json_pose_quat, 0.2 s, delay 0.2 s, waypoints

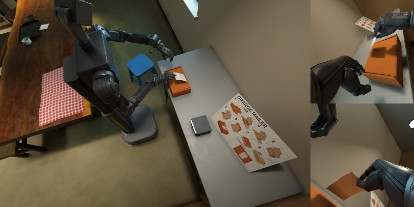R 501 -31 161, 90 -21 -38, 39 -2 92, 0, tips 13 35 104, 14 44 106, 5 37 57, -8 35 51, -18 34 46. L 507 150 150, 11 -13 -99, -69 71 -17, 34, tips 12 -16 104, 17 -63 105, 3 -63 105, -11 -64 102, -23 -65 92. Base. Camera 285 -683 1119, 0 45 -89, 95 -28 -14
{"right": {"position": [0.501, -0.031, 0.161], "rotation": [0.449, 0.633, 0.538, 0.329], "gripper": 0.000, "thumb": [0.013, 0.035, 0.104], "index": [0.014, 0.044, 0.106], "middle": [0.005, 0.037, 0.057], "ring": [-0.008, 0.035, 0.051], "little": [-0.018, 0.034, 0.046]}, "left": {"position": [0.507, 0.150, 0.150], "rotation": [0.026, -0.374, 0.924, -0.079], "gripper": 0.034, "thumb": [0.012, -0.016, 0.104], "index": [0.017, -0.063, 0.105], "middle": [0.003, -0.063, 0.105], "ring": [-0.011, -0.064, 0.102], "little": [-0.023, -0.065, 0.092]}, "base": [0.000, 0.000, 0.000]}

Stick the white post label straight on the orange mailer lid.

{"right": {"position": [0.495, -0.030, 0.132], "rotation": [0.449, 0.632, 0.538, 0.329], "thumb": [0.014, 0.040, 0.103], "index": [0.015, 0.039, 0.104], "little": [-0.017, 0.034, 0.046]}, "left": {"position": [0.540, 0.093, 0.151], "rotation": [-0.007, -0.297, 0.954, -0.030], "gripper": 0.036, "thumb": [0.012, -0.015, 0.104], "index": [0.017, -0.064, 0.105], "middle": [0.003, -0.064, 0.105], "little": [-0.023, -0.066, 0.092]}}
